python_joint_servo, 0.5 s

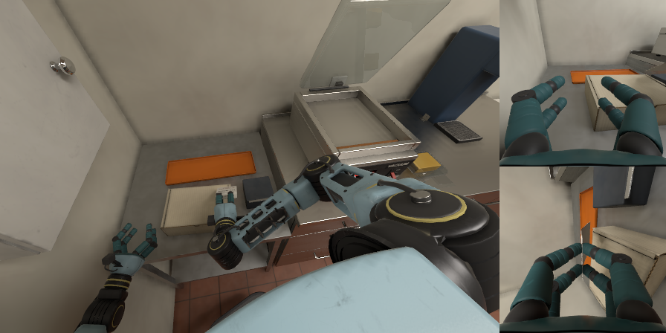R joints 48 30 -103 111 -15 -106 -64, 442 -143 178, 82 -38 -44, -40 18 -90, 0, tips 18 -6 130, 19 5 130, -19 5 130, -19 -6 131. L joints -2 36 -38 86 24 24 97, 502 144 142, 84 -54 -5, -54 -84 3, 50, tips 18 33 131, 19 -33 131, -19 -33 131, -19 33 131. Torso joints 858. Base. Head -31 50. Camera 118 -39 753, 54 -33 -77, -52 -85 0
right.servo_j([0.835, 0.524, -1.800, 1.936, -0.262, -1.856, -1.124])
right.gripper.move(0.000)
right.move_thumb(0.018, -0.006, 0.130)
right.move_index(0.019, 0.005, 0.130)
right.move_middle(-0.019, 0.005, 0.130)
right.move_ring(-0.019, -0.006, 0.131)
left.servo_j([-0.035, 0.628, -0.665, 1.494, 0.417, 0.418, 1.690])
left.gripper.move(0.050)
left.move_thumb(0.018, 0.033, 0.131)
left.move_index(0.019, -0.033, 0.131)
left.move_middle(-0.019, -0.033, 0.131)
left.move_ring(-0.019, 0.033, 0.131)
torso.move(0.858)
base.move(0.000, 0.000, 0.000)
head.move(-0.549, 0.881)

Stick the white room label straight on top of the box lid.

right.servo_j([0.865, 0.132, -1.702, 1.500, -0.159, -1.799, -1.186])
right.move_thumb(0.019, 0.003, 0.125)
right.move_index(0.019, -0.010, 0.122)
right.move_middle(-0.019, -0.010, 0.122)
right.move_ring(-0.019, 0.012, 0.121)
left.servo_j([-0.034, 0.627, -0.667, 1.490, 0.415, 0.421, 1.691])
torso.move(0.859)
head.move(-0.547, 0.880)
